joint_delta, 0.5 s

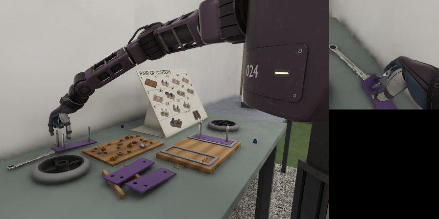R joints 82 68 -117 63 74 -25 49, 522 -536 58, 4 3 -100, 85 -53 2, 41, tips 13 3 105, 12 76 105, 5 36 62, -8 33 54, -18 33 48. Torso joints 706. Base. Camera 296 261 307, -17 -96 -21, -99 17 1

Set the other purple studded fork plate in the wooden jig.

R494506500510445479591501t500499500i500501500m500500500r500500502l501499501 B500500500
